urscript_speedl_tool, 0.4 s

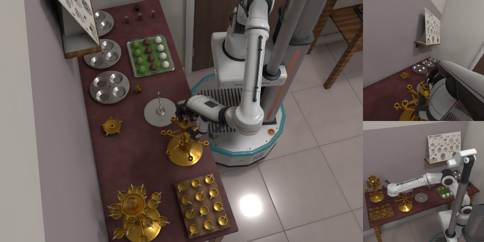R 6 1137 589, -44 89 -8, -54 -19 82, 17, tips 24 39 154, 24 91 156, 9 64 89, -15 61 79, -31 59 72. Base. Camera 1358, 0 88 47, 100 0 0

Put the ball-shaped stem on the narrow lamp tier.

speedl(in_tool([-0.001, -0.001, 0.001, 0.00, 0.00, 0.00]), a=5)
rq_move(221)
set_thumb([-0.003, -0.024, 0.008])
set_index([-0.003, 0.023, 0.007])
set_middle([0.000, 0.000, 0.000])
set_ring([0.000, 0.000, 0.000])
set_little([0.000, 0.000, 0.000])
set_base([0.000, 0.000, 0.000])
